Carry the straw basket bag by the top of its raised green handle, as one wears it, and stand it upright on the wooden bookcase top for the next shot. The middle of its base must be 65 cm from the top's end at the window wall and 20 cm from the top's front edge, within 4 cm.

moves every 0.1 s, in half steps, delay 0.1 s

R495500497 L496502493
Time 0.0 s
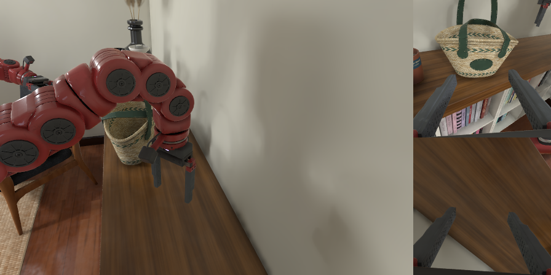C532 R488608358501600501415500552080e441547333 L367602480593526474479480404080e276583452

R498502520499496496500
R507498540499494490500 L496506493
R520490569500490481500
R526484593500486475500
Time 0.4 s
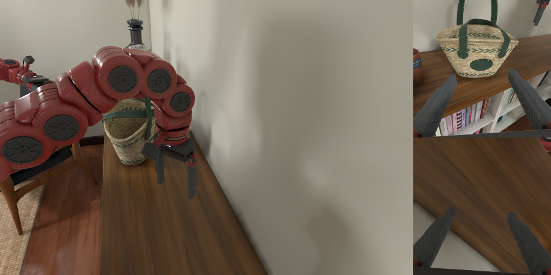C532 R490608364506600500413505549080e441546337 L367603479593526473478479405080e277583452

R525476610501484470500
R525470618502484466500e494514605
R516468615501482464500e476550628
R498474599500484468500e461572639
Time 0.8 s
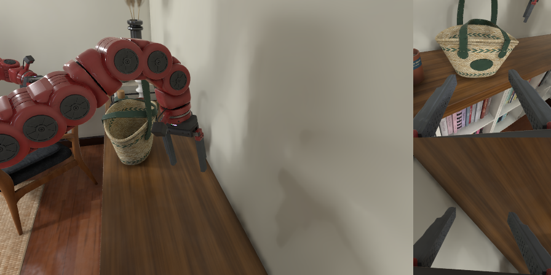C532 R496602383525597502412522542080e438547352 L367603479593526473478479405080e277583452

R485482578500488473500e455566628
R480478574500488473500e451552617
R471464581500486466500e437542617 L495502491
R460452591498484463500e420536618
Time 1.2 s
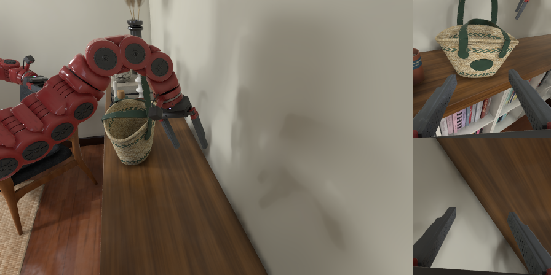C532 R495598397540591505414536535080e425556373 L367603479593526473478479405080e277583452

R443442592500484462500e408528612
R434434589498484463500e407518597
R427436572498486469500e412518585
R421434568497484472500e423516580
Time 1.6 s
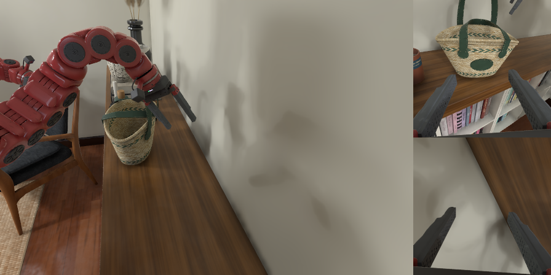C532 R484587414557582511419553527080e403559392 L366603480593526473478479405080e277583452

R418434558498486473500e428514571
R416432559498486475500e432504556
R415432555499486477500e432498543
R413434555497486478500e434496536
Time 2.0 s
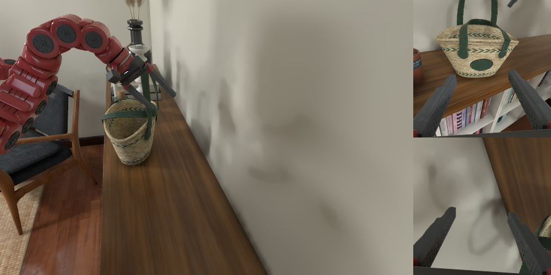C532 R469577425566573517425563519080e385558404 L367603479593526473478479405080e277583452

R410438559498484480500e437500533
R410442565500484479500
R413448570500482481500
R418454577502482480500
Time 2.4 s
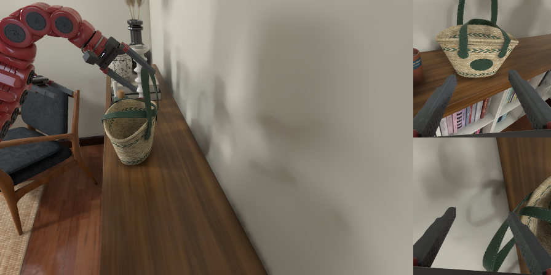C532 R454566438572565524432572511080e368556410 L366603480593526473478479405080e277583452

R429460580502482480500
R440466576503484482500
R454474565501486485500
R466482551503488489500
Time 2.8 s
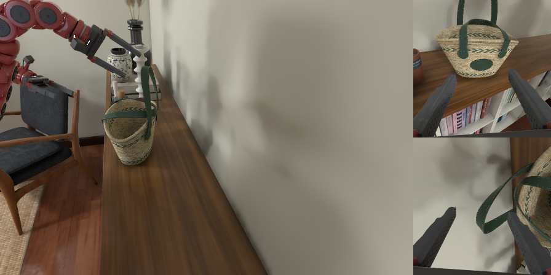C532 R444560451575558531438578505080e360556411 L366603479593526473478479405080e277583452

R479488528
hold
hold
hold
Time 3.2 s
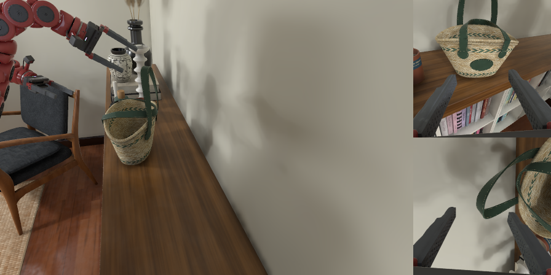C532 R441559456576555535441581503080e357556412 L367603479593526473478479405080e277583452

hold
R496498499
R493498498
R492496496
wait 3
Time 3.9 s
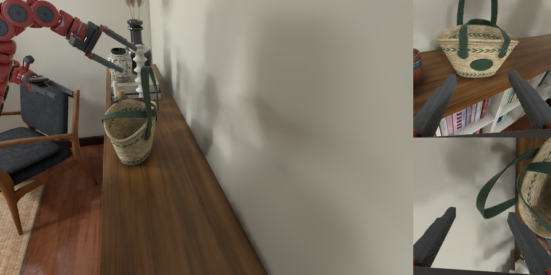C532 R441558456576555535441581503080e357556412 L367603479593526473478479405080e277583452

R509510508
R524522517499500498500
R540534525
R545538528499498498500
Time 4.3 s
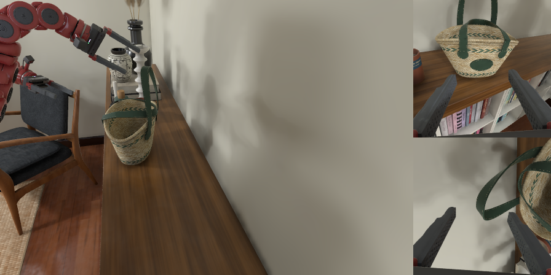C532 R445561459577554534441581503080e362559412 L367603479593526473478479405080e277583452

R544540526
R541538524500498500475
R536534522
R534530521502498499460
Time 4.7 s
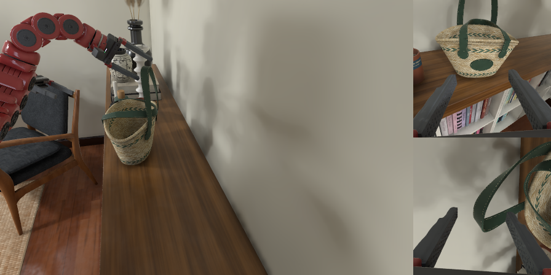C532 R454569463577555534441581502060e371563413 L367603479593526473478479405080e277583452

R530526520502498499472
R524520517
R512512511
hold
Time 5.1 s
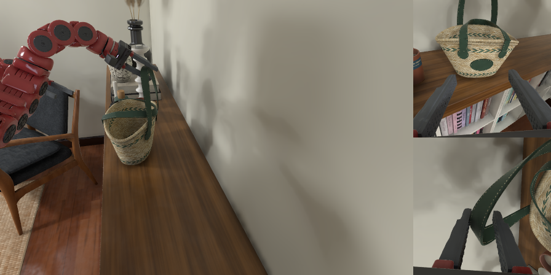C532 R459573467576555534441581502032e377565413 L367603480593526473478479405080e277583452

R496500499
R494496500499500498468
hold
hold
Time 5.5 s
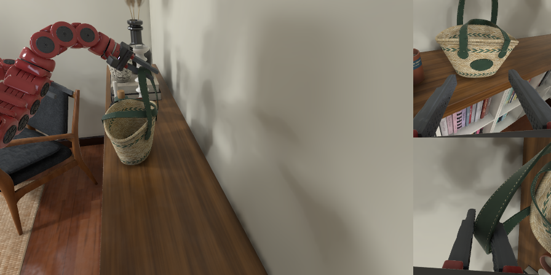C532 R459573467577555534441581502005e378565413 L367603479593526473478479405080e277583452

R495498497502498499500
hold
R493496498
hold
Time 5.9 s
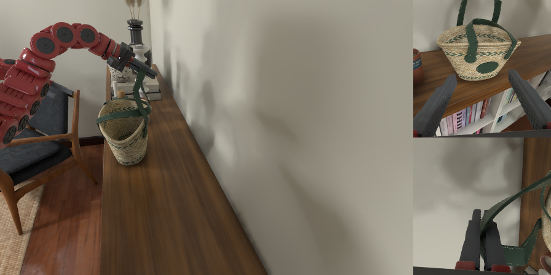C532 R460574466576555535441581502004e377566412 L367603479593526473478479405080e277583452

hold
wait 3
R494496500
R492494502
hold
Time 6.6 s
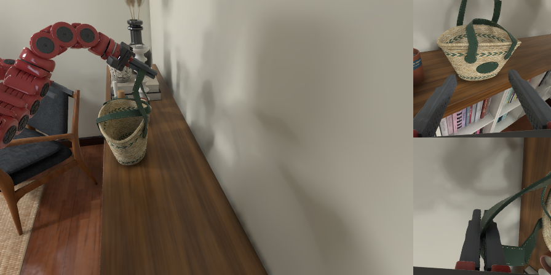C532 R459573467576555535441581502004e377566413 L367603480593526473478479405080e277583452

hold
hold
R493474498
R493452498
R494440500
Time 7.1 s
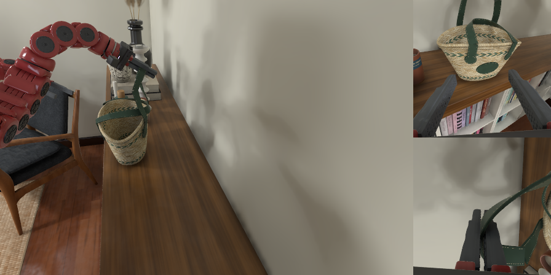C532 R459571467576555535441581502004e378563413 L367603480593526473478479405080e277583452

R494446500
R496456499
R495470497
R493480498
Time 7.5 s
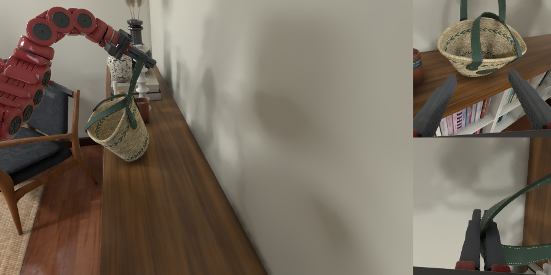C532 R459563467576554535441581502004e380557414 L367603480593526473478479405080e277583452

R492482501
R492480501
R491478499
R493472498
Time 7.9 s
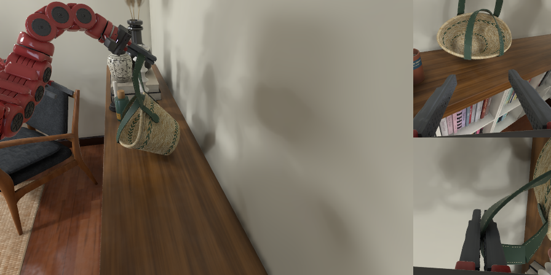C532 R459560467576554535441581502004e380555414 L367603480593526473478479405080e277583452

R491462499
R494456500
R493456498
R493470498
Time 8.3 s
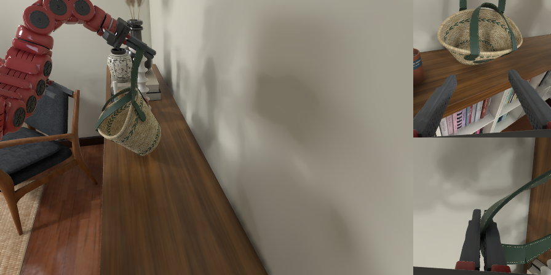C532 R459555467576554535441581502004e382552414 L367603480593526473478479405080e277583452

hold
R493494498
hold
hold
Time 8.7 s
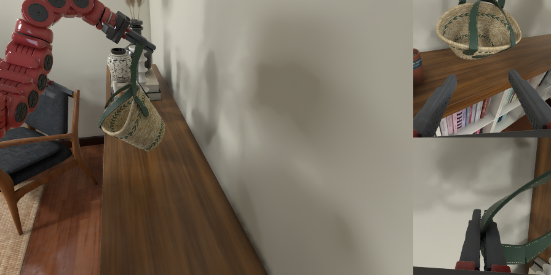C532 R459551467576554535441581502004e383549414 L367603480593526473478479405080e277583452

hold
hold
R491498499
hold
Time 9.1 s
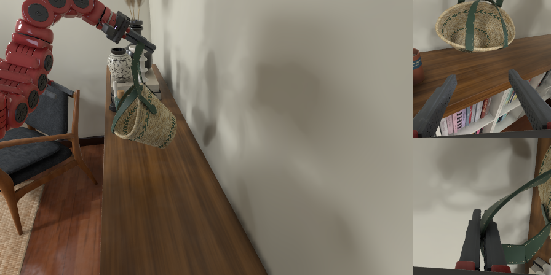C532 R459551467576554535441581502004e383549414 L367603480593526473478479405080e277583452

R491498499
hold
hold
hold
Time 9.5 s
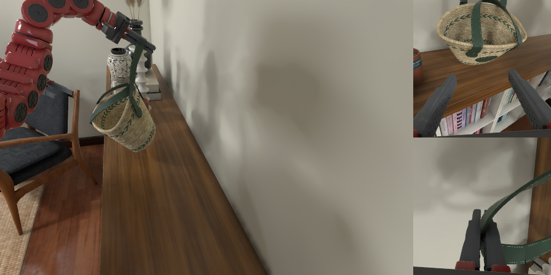C532 R459552467576554535441581502004e382549414 L367603480593526473478479405080e277583452

hold
hold
hold
hold
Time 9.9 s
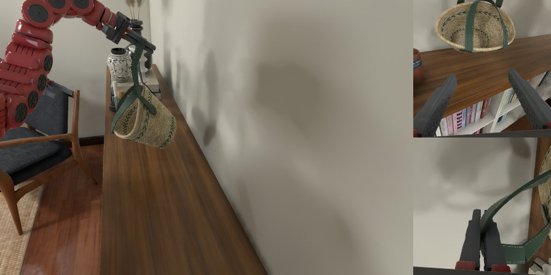C532 R459552467576554535441581502004e382549414 L367603480593526473478479405080e277583452

hold
hold
hold
hold
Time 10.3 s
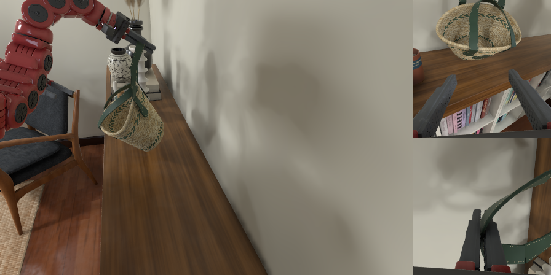C532 R459552467576554535441581502004e382549414 L367603480593526473478479405080e277583452

hold
hold
hold
hold
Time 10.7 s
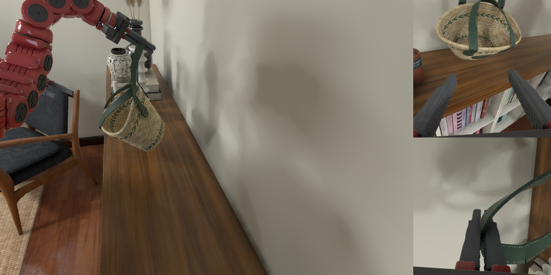C532 R459552467576554535441581502004e383549414 L367603480593526473478479405080e277583452

hold
hold
hold
hold
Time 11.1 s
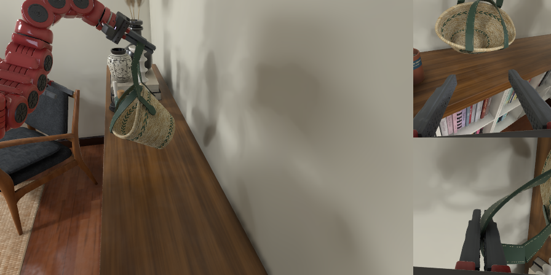C532 R459552467576554535441581502004e382549414 L367603480593526473478479405080e277583452

hold
hold
hold
hold
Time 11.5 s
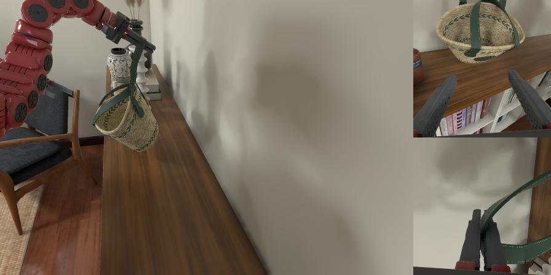C532 R459552467576554535441581502004e383549414 L367603480593526473478479405080e277583452

hold
hold
hold
R506496479500504500500
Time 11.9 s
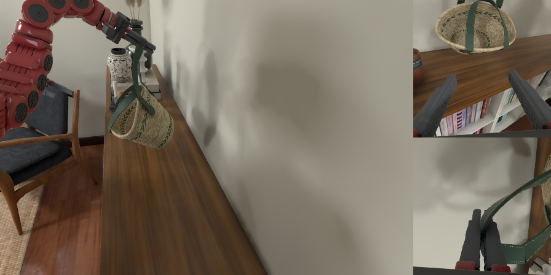C532 R459552467576554535441581502004e383549414 L367603480593526473478479405080e277583452

R521494460498508501500
R539494433498514501500
R549492417497518499500
R555492403499520498500
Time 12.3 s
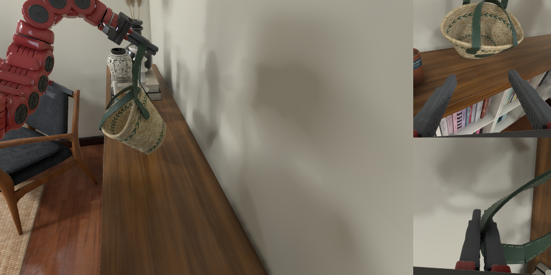C532 R465552459578555530441581505004e385550413 L367603480593526473478479405080e277583452

R556492394499522498500
R552494389499524498500
R549494383499524498500
R545494380499524498500
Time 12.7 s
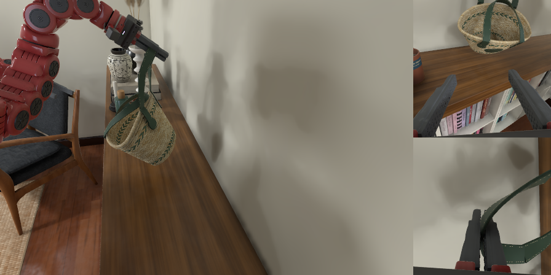C532 R476551439581555519443581513004e390552410 L367603480593526473478479405080e277583452

R541494380498522501500
R536492377498522501500
R530492377498522501500
R525494374500522500500
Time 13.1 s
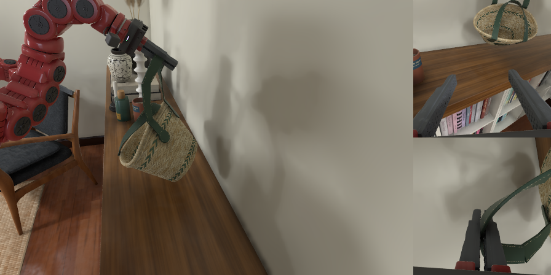C532 R484551417583555508445581520004e396553406 L367603479593526473478479405080e276583452

R520494374500522500500e543510465
R518494372498522501500e538504462
R513494370498522501500e534500462
R505494372498520501500e530502463
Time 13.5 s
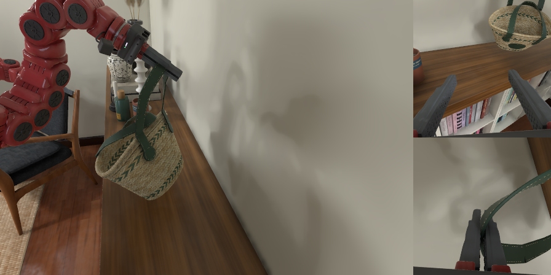C532 R488551394583555496448581527004e400552400 L367603479593526473478479405080e277583452

R496496377498518501500e529502466
R489496382498518501500e521502468
R485496383500518500500e521500468
R483496390500516500500
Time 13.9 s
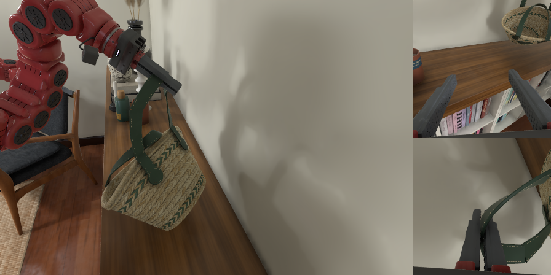C532 R488552372582555487451581532004e400549395 L367603479593526473478479405080e277583452

R483498394500516500500
R485500400498514501500e534510470
R487506408498512501500e528514470
R494520428500510500500e525526473
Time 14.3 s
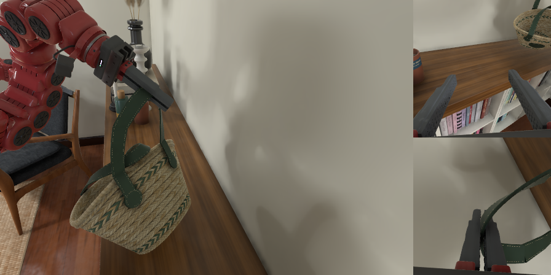C532 R486552353581555479454581536004e403547390 L367603479593526473478479405080e277583452

R502534453e518542477
R507544477
R510544486
R513536489
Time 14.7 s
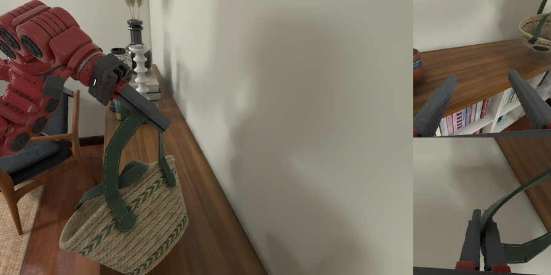C532 R487559345580555477456581538004e403553387 L367603479593526473478479405080e276583452

R515526487
R509510489
R502502493
hold
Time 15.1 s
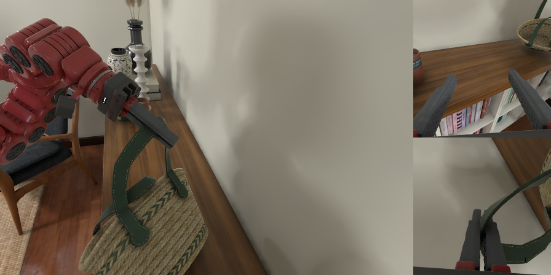C532 R490564343580555477455581538004e405556385 L367603479593526473478479405080e276583452

R495496497
hold
R496496495
R513496487
R534498474498500501500e559534462 Le519502515
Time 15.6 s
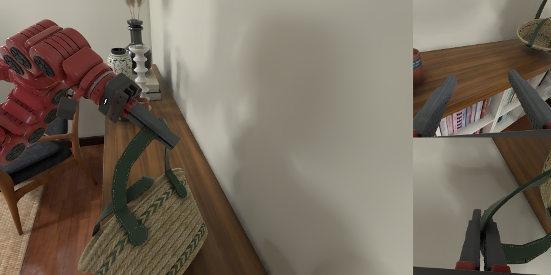C532 R491564343580555477455581538004e406556384 L367603479593526473478479405080e276583452

R553502464e577536446
R564506456
R566508456 L497504490
R566508456
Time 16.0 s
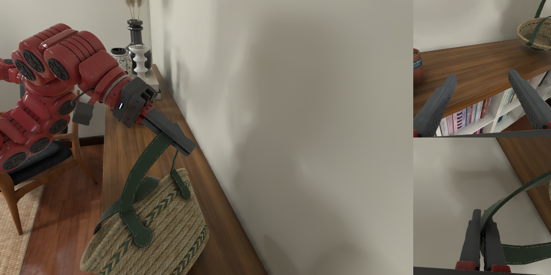C532 R501565337580555476455581537004e418559374 L367603480593526473478479405080e277583452

R566508456
R566512456
R566514458
R566516458
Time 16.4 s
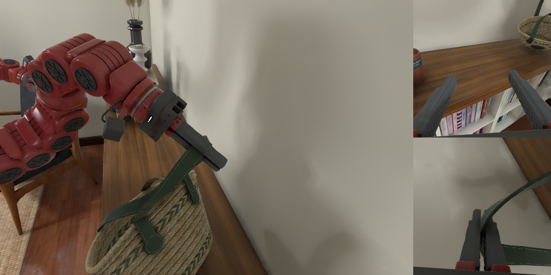C532 R514566329580555476455581537004e428562361 L367603479593526473478479405080e277583452

R564514458
R561514461499498498500
R555512463
R550512467
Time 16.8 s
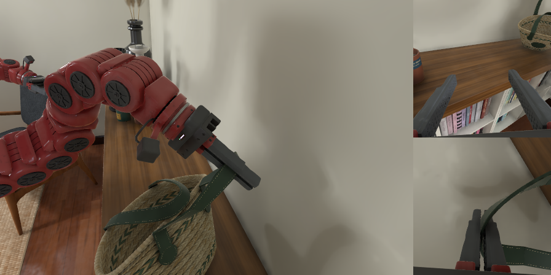C532 R527569322580555476455581537004e436564348 L367603479593526473478479405080e277583452

R543508469
R532510477
R516512484
R501518496
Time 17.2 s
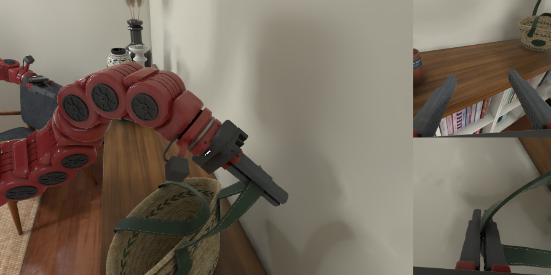C532 R535571317580555476455582537004e440564340 L367603479593526473478479405080e277583452

R485514507
R479508513
R482500510
hold
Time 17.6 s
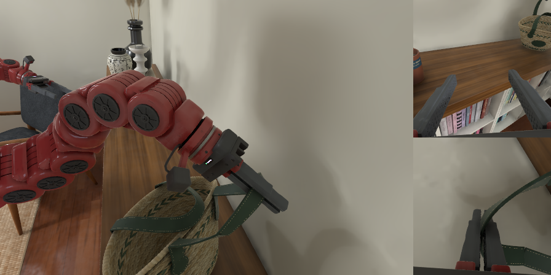C532 R534574318580555476455581537004e438567343 L367603479593526473478479405080e277583452

hold
hold
R496496499
hold
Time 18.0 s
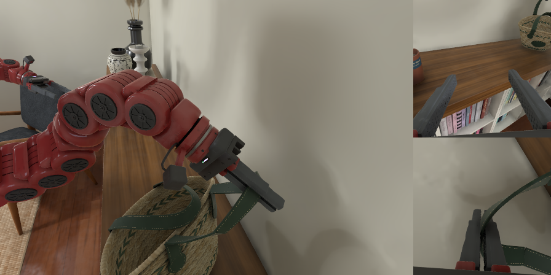C532 R533574318580555476455581537004e438567343 L367603479593526473478479405080e277583452

R498494501500500500500
hold
hold
hold
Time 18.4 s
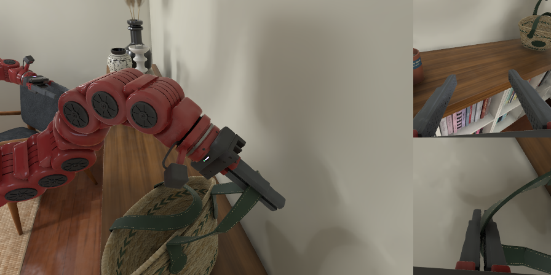C532 R534574318580555476455581537004e439566342 L367603479593526473478479405080e277583452

hold
R508494493
R521490487
R525490481
R522494484
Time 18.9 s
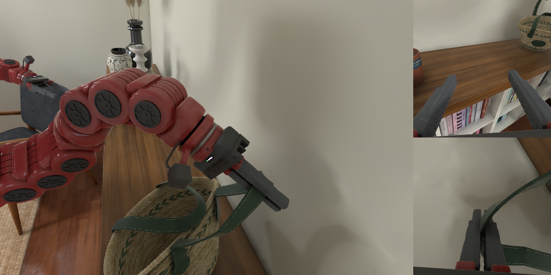C532 R536572316580555476455581537004e441565338 L367603479593526473478479405080e277583452

R513496489
R503498497
R492502502e507498496
R483504507
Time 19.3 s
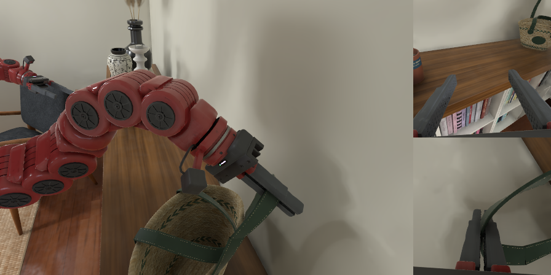C532 R539573315580555476455581537004e442564336 L367603479593526473478479405080e277583452

R477504514
R475504514
R481502512
hold
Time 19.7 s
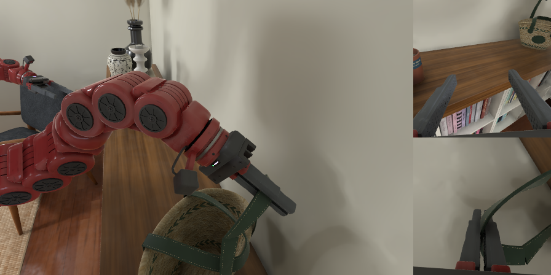C532 R536574316580555476455581537004e439565340 L366603479593526473478479405080e277583452

hold
hold
hold
hold
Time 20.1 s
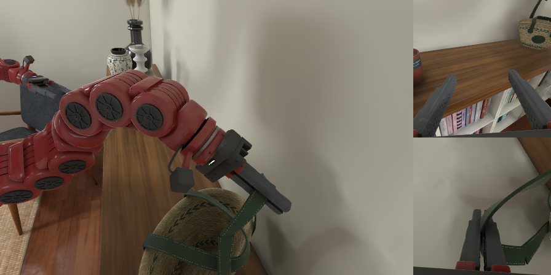C532 R536574317580555476455581537004e439565340 L367603479593526473478479405080e277583452

R480486509
R464474518
R448464527
R440460530
R434462530
